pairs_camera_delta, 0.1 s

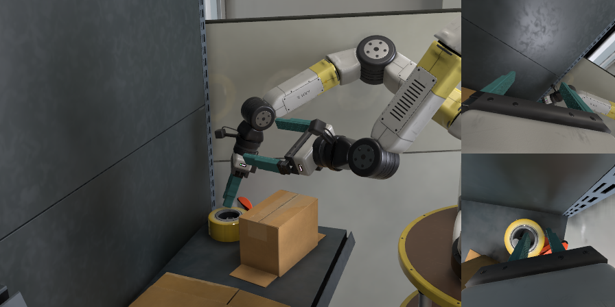R -7 127 1744, -30 89 33, -1 -35 94, 41. L 76 -26 1329, -72 -14 68, 59 -64 50, 110. Camera 813, -5 -94 -35

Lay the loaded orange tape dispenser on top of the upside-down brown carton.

R: position x=+0 y=+6 z=+1 rotation rx=+0.1 ry=+0.0 rz=+0.0 | L: position x=+0 y=+0 z=+0 rotation rx=+0.0 ry=+0.0 rz=+0.1
